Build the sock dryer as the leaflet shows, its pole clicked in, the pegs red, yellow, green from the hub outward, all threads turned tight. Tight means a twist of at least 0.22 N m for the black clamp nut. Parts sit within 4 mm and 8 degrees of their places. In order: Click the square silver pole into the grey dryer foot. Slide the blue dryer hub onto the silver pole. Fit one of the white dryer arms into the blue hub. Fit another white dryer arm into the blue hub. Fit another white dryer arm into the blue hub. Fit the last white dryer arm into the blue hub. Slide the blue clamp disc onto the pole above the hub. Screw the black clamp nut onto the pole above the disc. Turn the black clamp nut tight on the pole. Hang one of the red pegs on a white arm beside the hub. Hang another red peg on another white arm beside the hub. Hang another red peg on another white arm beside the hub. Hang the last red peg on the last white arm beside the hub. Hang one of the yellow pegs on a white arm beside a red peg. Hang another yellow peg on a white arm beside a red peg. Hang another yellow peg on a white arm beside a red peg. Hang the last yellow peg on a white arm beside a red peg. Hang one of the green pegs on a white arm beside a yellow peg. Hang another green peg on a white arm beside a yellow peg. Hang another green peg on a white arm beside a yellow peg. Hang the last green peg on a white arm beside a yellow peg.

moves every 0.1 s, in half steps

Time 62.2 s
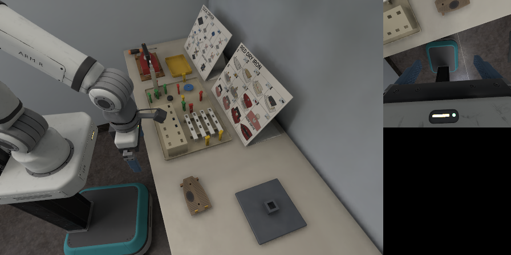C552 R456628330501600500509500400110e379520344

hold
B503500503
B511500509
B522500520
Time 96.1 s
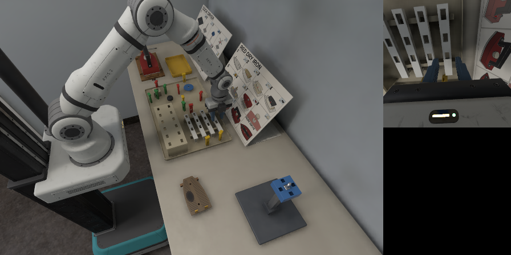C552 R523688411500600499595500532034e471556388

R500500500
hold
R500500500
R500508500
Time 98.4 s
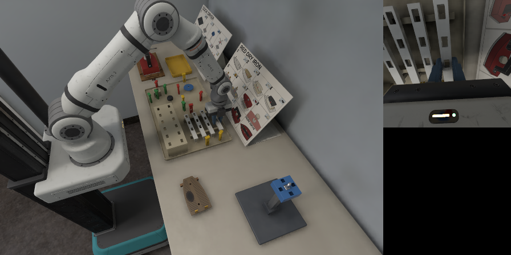C552 R523692411500600500595500532019e474560389

R500398500
R504380495
R508378482
R521392452
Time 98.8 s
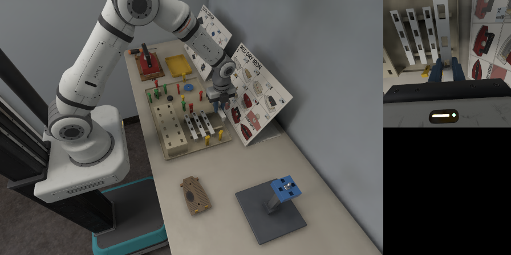C552 R525668408500600500595500532019e464547383

R535412423502500501500
R544436401
R550452390
R551462386
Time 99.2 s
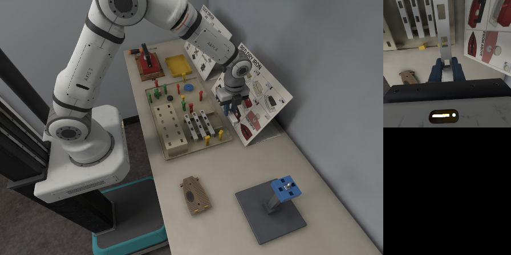C552 R533656388500600501595500532019e461541371

R552466385
R552466385
R552466385
R551466386
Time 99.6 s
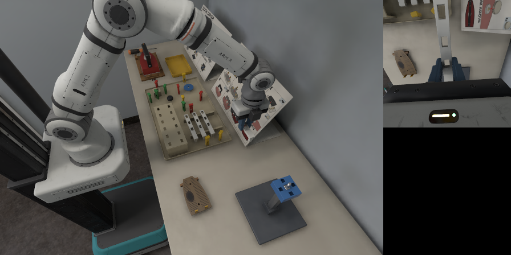C552 R543649364500600501595500532019e464542360

R551464386
R552464385
R550466384
R549474388
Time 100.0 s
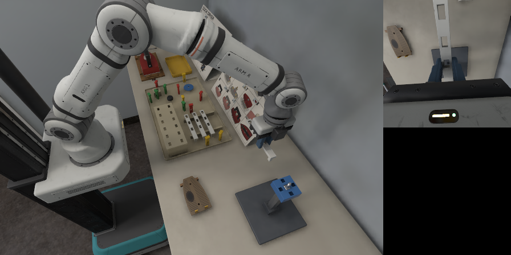C552 R553641340500600500595500532019e468545350

R545484399
R533500429
R519514458
R508514484
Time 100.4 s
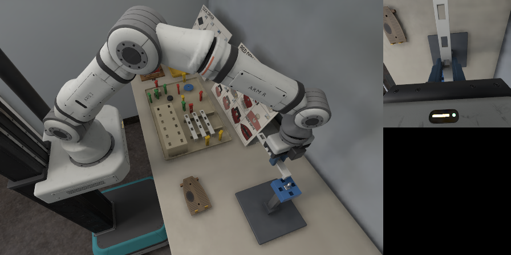C552 R558642327500600500595500532019e473551342

hold
hold
hold
R499508502
R500516500500502500500
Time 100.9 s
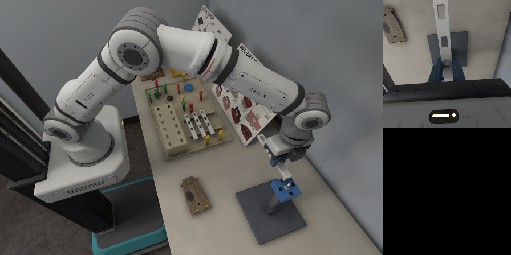C552 R559643326500600500595500532019e473552342

R500520500
R500516500
R498508499
hold
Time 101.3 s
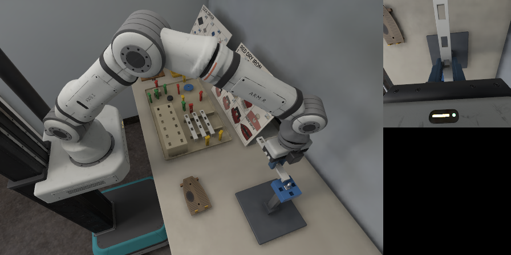C552 R559646326500600500595500531019e474553342

hold
hold
R500510500
R500518500
R500522500
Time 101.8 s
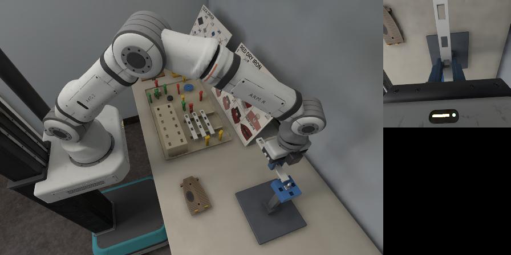C552 R559647326500600500595500531019e475553342

R500518500
R498512499
hold
hold
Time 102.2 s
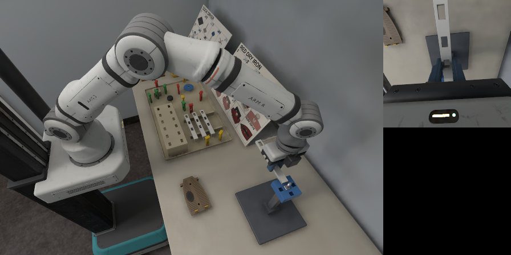C552 R559650326500600500595500531019e476554342

hold
R500500500500500500511
hold
hold
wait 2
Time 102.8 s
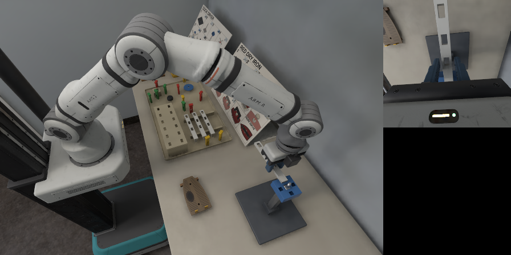C552 R559651326500600500595500531030e476554342

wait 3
R499484502
R496468507500500500504
R480454535
R461454565
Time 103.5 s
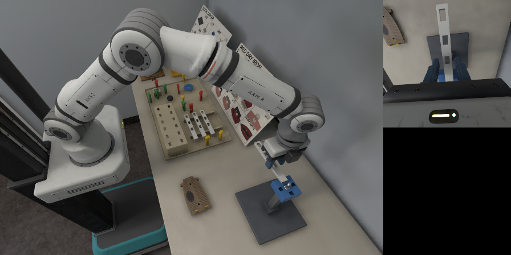C552 R557645329500600500595500531034e473551343

R445466593
R436484607
R433510610
R435532609
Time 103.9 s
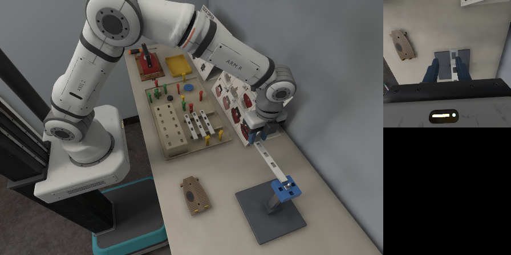C552 R547641347500600499595500531034e463541353

R437552605
R441562600
R442568596
R442572594
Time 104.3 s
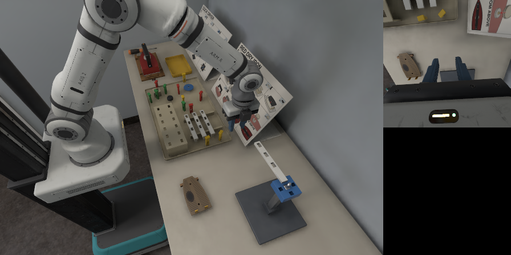C552 R534654371500600499595500531034e461539362

R442574594
R442574594500498500500
R444574595
R445574593
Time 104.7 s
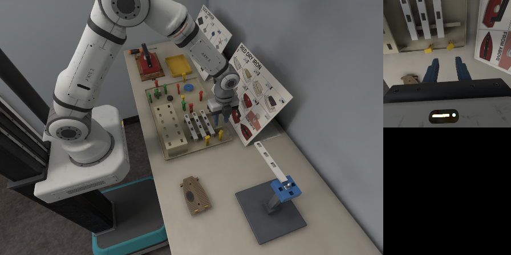C552 R523669391500600499595500532034e463543374

R449576586
R453576575
R468564550
R484544528
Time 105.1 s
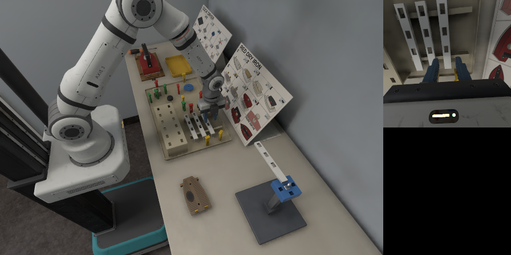C552 R514685406500600499595500532034e466549385

R495522509
hold
hold
hold
hold
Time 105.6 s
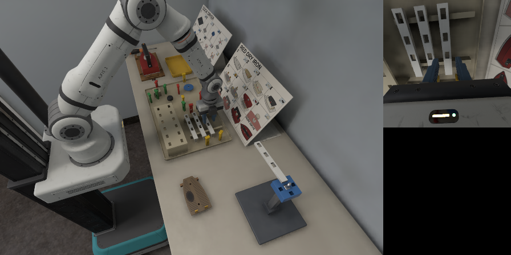C552 R513687407500600500595500532034e467551386

R500510500
R500522500
R500536500
R500542500
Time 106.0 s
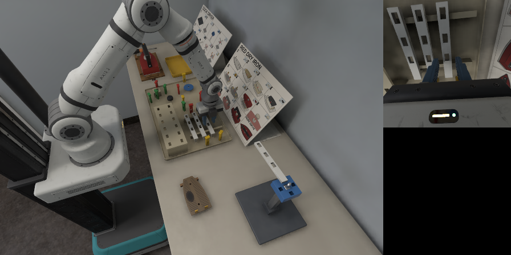C552 R514692407500600500595500532034e469554387

R500536500
R500526500
hold
hold
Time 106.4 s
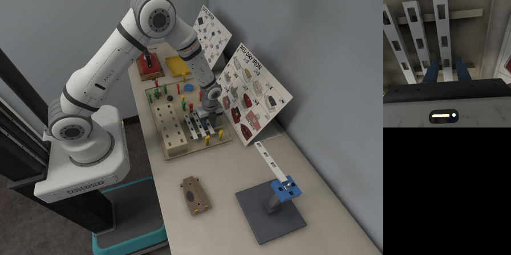C552 R514697407500600500595500532034e472558389

hold
R498500499500500500466
hold
hold
hold
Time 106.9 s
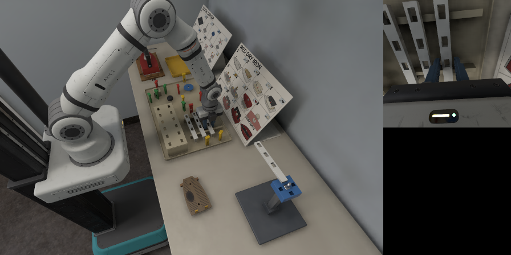C552 R513697407500600500595500532028e472558389

hold
hold
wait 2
R500486500
R504470495500504500500
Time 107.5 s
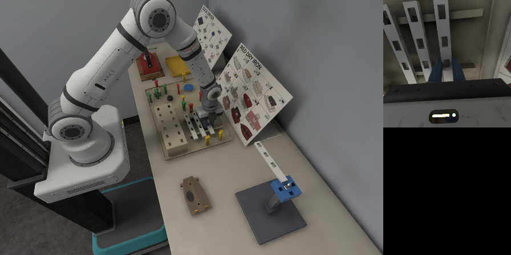C552 R513697407500600500595500532019e472557388

R512454477500520500500
R524444455500538500500
R534436438500552500500
R538434426500562500500
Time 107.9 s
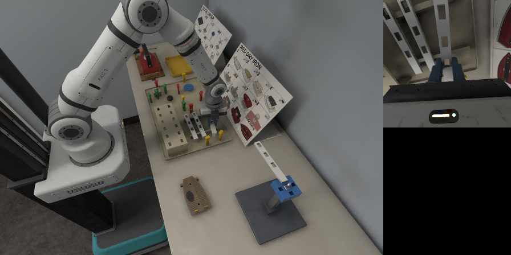C552 R517688401500600500599500514019e469550381

R539432422500566500500
R542432421500566500500
R542432421498566499500
R542434421497566501500
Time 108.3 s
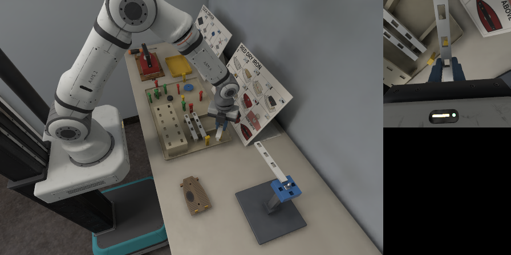C552 R525672383500600500593500463019e465544370

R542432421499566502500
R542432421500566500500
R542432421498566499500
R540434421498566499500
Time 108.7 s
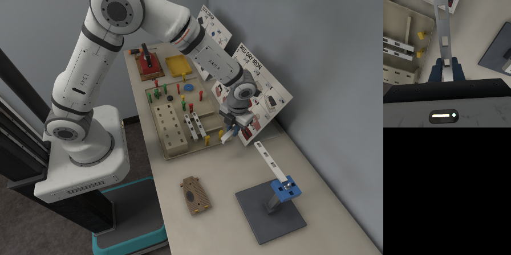C552 R534658367500600500565500424019e462540361

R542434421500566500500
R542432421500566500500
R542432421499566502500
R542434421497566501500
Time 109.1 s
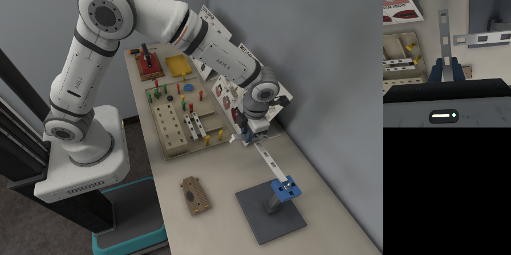C552 R541644350500600501524501403019e461539353

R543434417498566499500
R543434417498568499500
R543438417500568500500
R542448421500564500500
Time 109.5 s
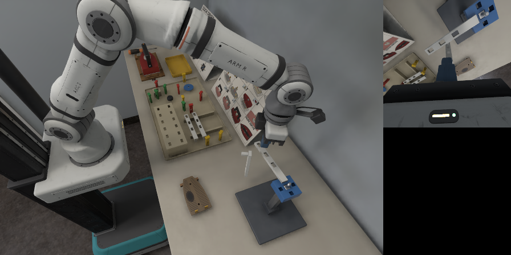C552 R549632335500600500482500402000e463541346

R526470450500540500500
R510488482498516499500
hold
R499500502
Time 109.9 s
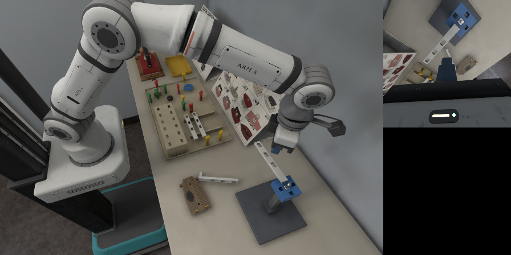C552 R553626327500600500458500409000e465543343

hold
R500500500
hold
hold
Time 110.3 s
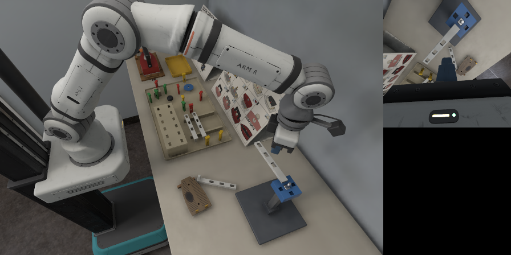C552 R553627327500600500459500409000e465543343

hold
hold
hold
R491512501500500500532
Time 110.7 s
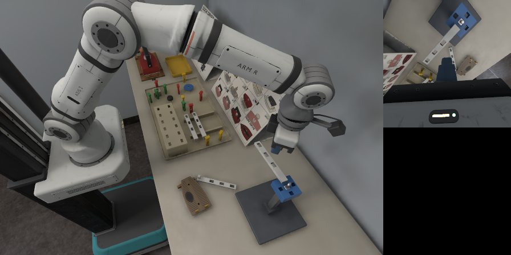C552 R553627327500600500459500409000e465543343

R482528504500498500500
R464554507503494499500
R450576510503492499500
R439594513503492499500
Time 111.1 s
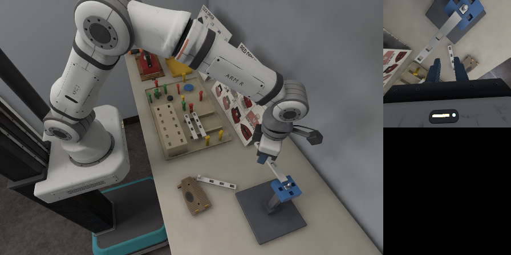C552 R547637328501600501462501408027e463541344

R435600516503490499500
R433604515503490499500
R434602513503490499500
R434602513503490499500
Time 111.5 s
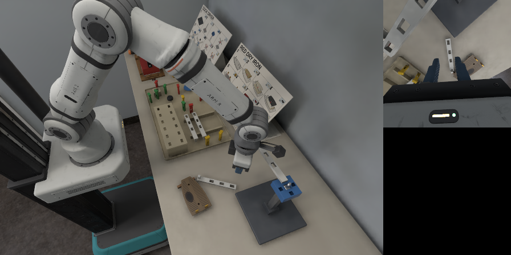C552 R532661332502600503469503405032e462541344

R433602515503490499500
R436598514503492499500
R443588512501492498500
R457566509501494498500
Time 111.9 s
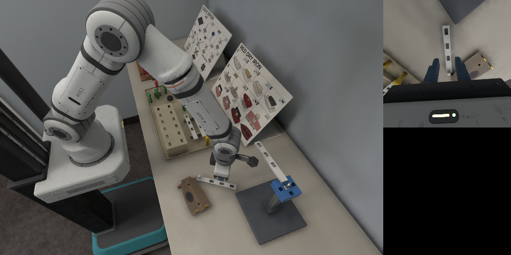C552 R520680335503600504475505403032e466545343

R472542507
R486518504
R496504501500498500500
hold
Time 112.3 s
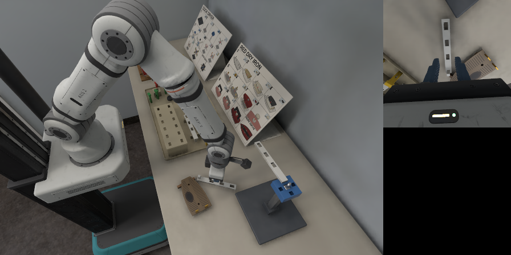C552 R517684336503600504476505403032e468546342

hold
R514510496502502501500
R532524492
R553540488502504501500
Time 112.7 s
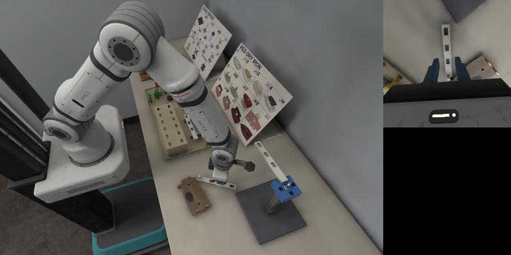C552 R522687335503600505476506403032e471549341

R564550486502504501500
R557560488504504501500
R543564491
R522554497
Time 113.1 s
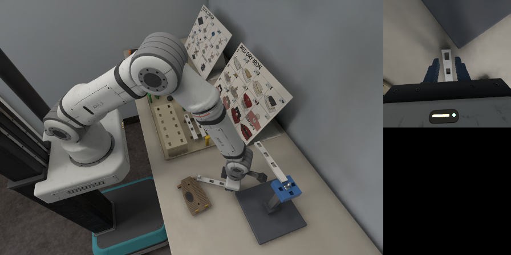C552 R532699332501600507473507404032e481562339

R508538501
R500518500
R500506500
hold
R500498500500500500468
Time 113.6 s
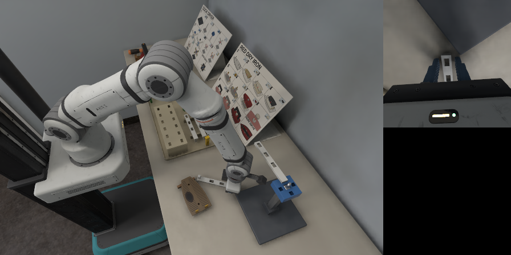C552 R533703332502600507473507404032e484566338

hold
hold
R500500500
hold
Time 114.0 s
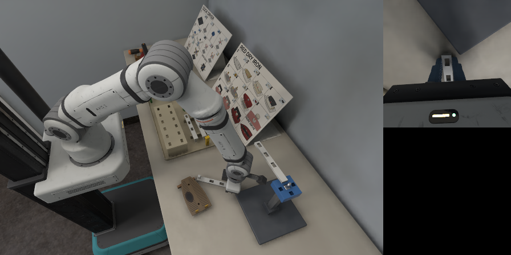C552 R533703332502600507473507404020e483566338

hold
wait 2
R500490500
R500476500
R498454499
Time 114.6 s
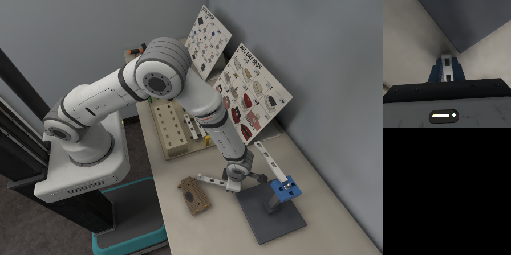C552 R533701332502600507473507404020e482564338

R492434499
R475414498496496501500
R456404498493488502500
R440402496491468501500
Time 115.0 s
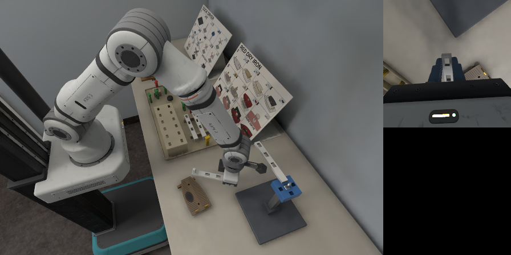C552 R528685332502600505477505403020e473551340

R432408494491448501500
R437422491496436494500
R451438494500430487500
R470456494504436482500
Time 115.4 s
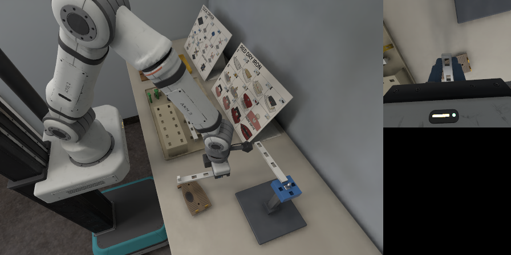C552 R516668331505600502518501402020e457537343

R484468497505444480500
R494476498509454480500
R498480499511460480500
R500484500512462483500
